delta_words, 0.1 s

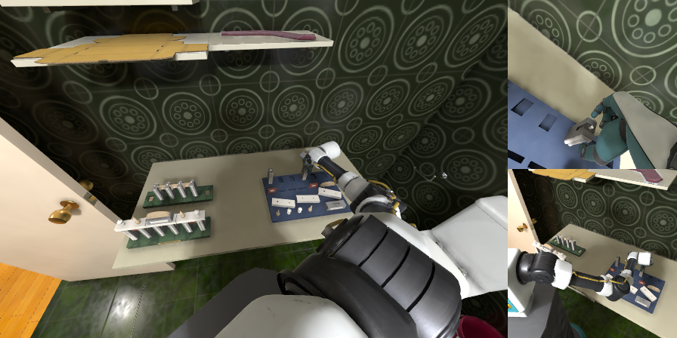R 284 659 651, 0 100 0, -14 0 99, 32, tips 15 14 124, 15 79 125, 6 43 74, -10 41 66, -22 39 59. Base. Head -38 46. Camera 764, 0 72 69, 100 0 0

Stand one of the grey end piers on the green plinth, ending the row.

R left 1 down 6 away 1 tipaway 0 close 1t500500500i500500500m500500500r500500499l500500500 B500500500
